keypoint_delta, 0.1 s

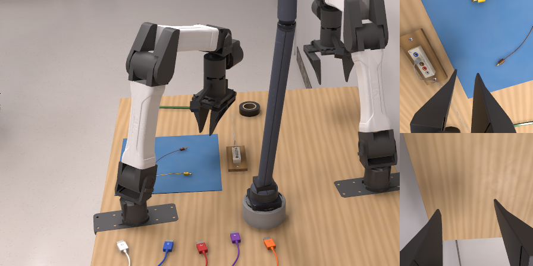R 334 869 1681, 0 100 -5, -99 -1 -14, 75. L -28 907 1498, -5 100 -2, -86 -3 50, 27. Camera 993, -3 52 85, 100 5 0

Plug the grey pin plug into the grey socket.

L538505485500499507494500498
